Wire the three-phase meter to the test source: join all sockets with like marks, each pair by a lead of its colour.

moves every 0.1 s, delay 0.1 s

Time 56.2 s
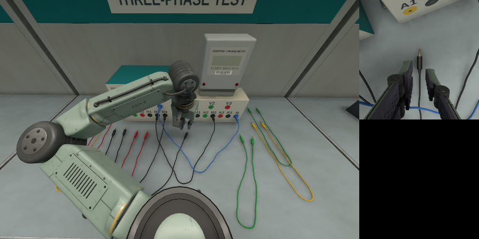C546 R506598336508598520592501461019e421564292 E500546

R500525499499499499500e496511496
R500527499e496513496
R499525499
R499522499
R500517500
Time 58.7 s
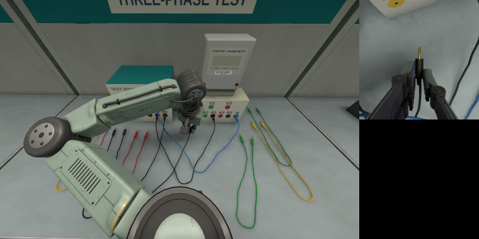C546 R514602334507598520594500467011e425562297 E500546

R556495510500490499500
R556496511500490499500e551476537
R556497511501489499500e553478532
R556498510501489499500e555482529
R551502510501491499500e551489524
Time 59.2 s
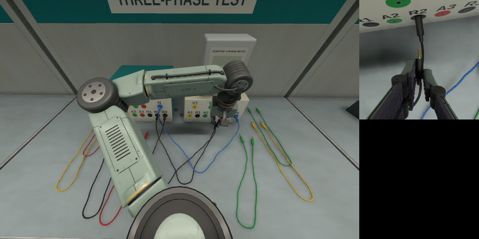C546 R542599339503598520599500485011e451549318 E500546

R543505511500492499500e544495519
R530511513500495499500e531501513
R518515515501497499500
R508514513
R502511510
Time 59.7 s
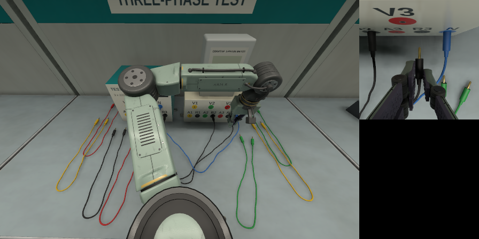C546 R562602345500598520600500497011e471546327 E500546

R500505506
R499502502
hold
hold
hold
R500500502
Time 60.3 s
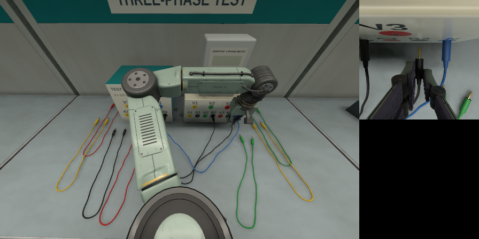C546 R562605348501598521600500497011e472548328 E500546

R500500505
R500500507
R500500508
R501500509
R501500510
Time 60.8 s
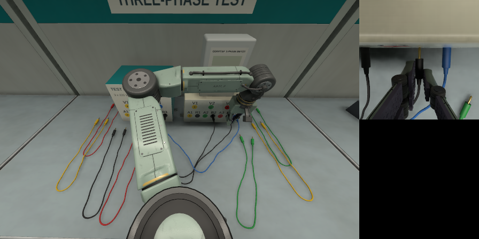C546 R562605351501598521600500497011e472549328 E500546

R500500510
R500500513
R500500512
R501500513
R500500512
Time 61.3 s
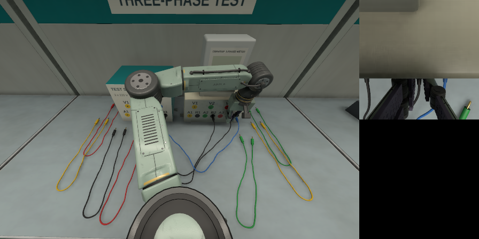C546 R563605354501598519600500497011e473550329 E500546

R500500508
R500500504
R500500499e498496498
Re499495498
R500500499
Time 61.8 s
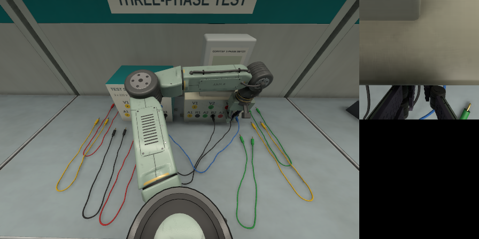C546 R563605354501598521600500497011e473549329 E500546

hold
hold
R500500499500500500510
R500500499500500500508
hold
hold
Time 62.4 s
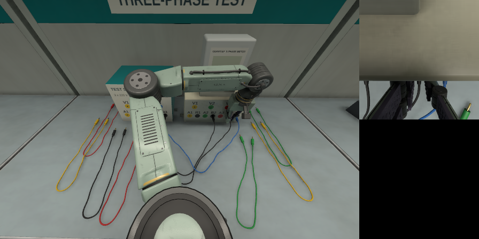C546 R563606354501598521600500497018e473549329 E500546

R500496499
R500491497
R496484494
R490480491
R479481490
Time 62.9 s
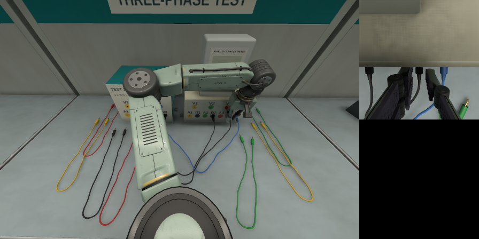C546 R561601352501598521600499497019e471547327 E500546

R465485492499501501500e468494484
R454489492499502501500e458497479
R450491493e454501476
R448491492500501500500e453505473
R448490492500502500500e455507470
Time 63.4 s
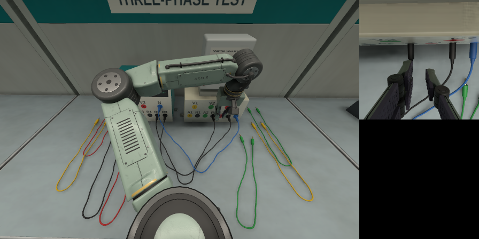C546 R544594348501598521600500495019e455546319 E500546

R446490492e457508467
R447490493499501501500e459510466
R447490493499501501500e463511465
R448490492499502501500e466512464
R447491492e468511461
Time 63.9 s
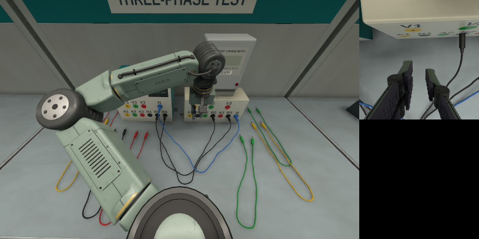C546 R516588344502598521600499493019e432550302 E500546

R447492492499501500500e471500452
R448495493499501500500e474500451
R447499493500502501500e477501449
R448506492500502501500e480506450
R448512492e483513454
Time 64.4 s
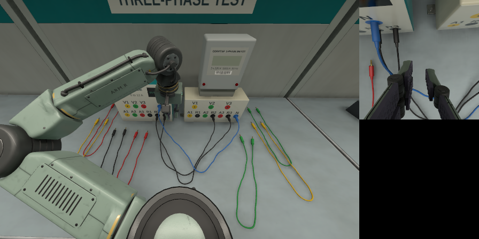C546 R489585341503598521599499490019e417553278 E500546

R451517493500501500500e485523460
R455520494e488525465
R463519495500501501500
R471515495500501501500
R478511496
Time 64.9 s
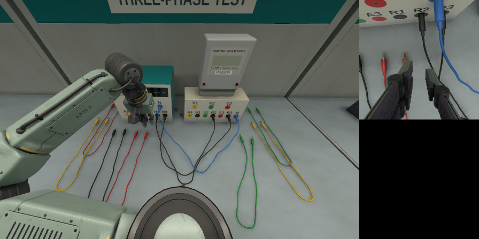C546 R463594337503598521599500487019e409566256 E500546

R484508498
R492504499
R497502500
hold
hold
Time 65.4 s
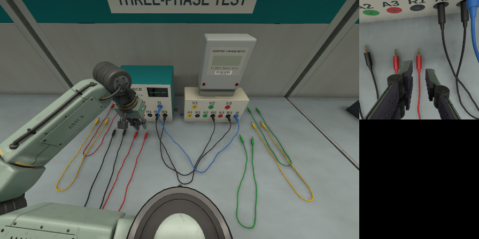C546 R457597336503598521599500487019e409568253 E500546

R500500500
R500503500
R500508499
R500515499
R500522499e499510495
R500527499e500511496
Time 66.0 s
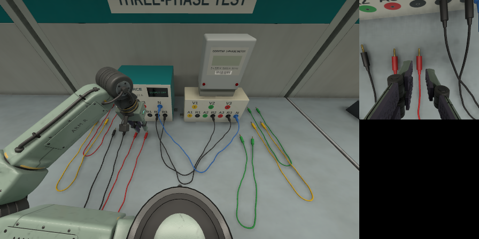C546 R457602336503598521599500487019e409570252 E500546

R500527499500499500500
R500524500500499500500
R500519500
R500516499
R500512499
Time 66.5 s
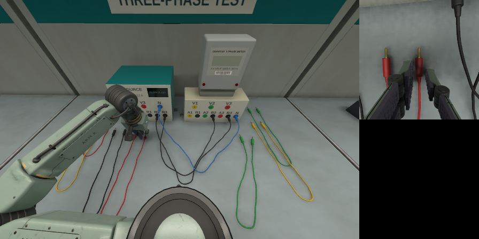C546 R457614336502598520599500488019e408577250 E500546

R500508500
hold
R500503500500500500481
hold
hold
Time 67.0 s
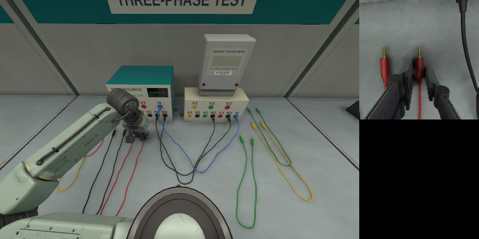C546 R457616336502598521599501488017e408579250 E500546

hold
hold
hold
hold
hold
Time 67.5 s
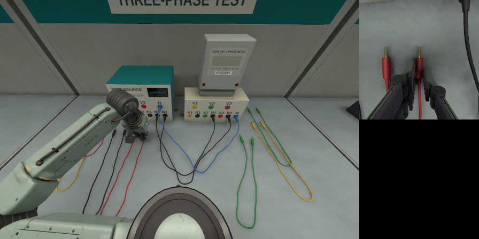C546 R457616336501598521599501488011e408579250 E500546

R503499499
R502492498
R502480496
R502467493e501478499
R508458493
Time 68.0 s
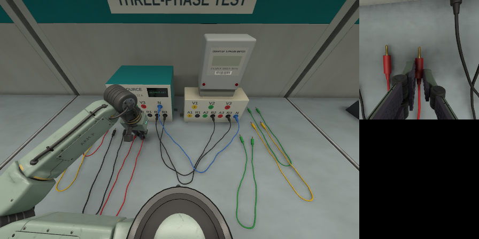C546 R458611334502598521599500488011e408577249 E500546

R516452496
R527454500499499500500
R537460504e508463530
R546470505500498500500e511464534
R551484507e514469537
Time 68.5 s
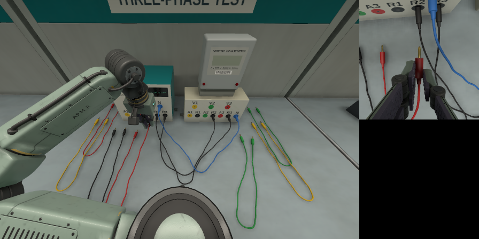C546 R470588333501598520599501489011e410560258 E500546

R554496507500499499500e516474539
R555505507500499499500
R555510506500499499500
R557512506500499499500
R555512507500498499500e527491548
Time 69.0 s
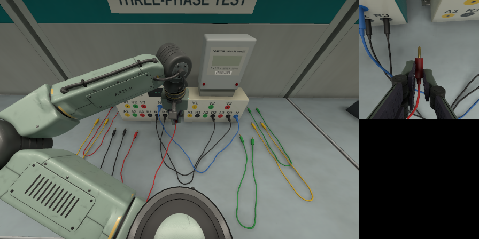C546 R499588337501598520600501492011e420547279 E500546

R554512507e531498551
R555512507501499499500e535501551
R556512507501499500500e539506552
R555511507e543505548
R554511506500499499500
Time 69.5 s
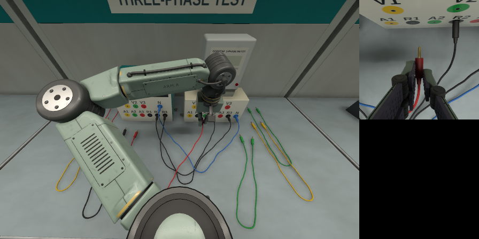C546 R530595340500598520600501495011e442545310 E500546

R551511507501498499500
R546511507e541508531
R535512509e532517526
R523516512e521518518
R512515513
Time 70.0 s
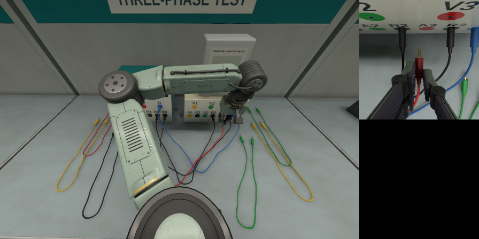C546 R550601343500598520600501496011e460548323 E500546

R504512511
R501507507
hold
R500501501
hold
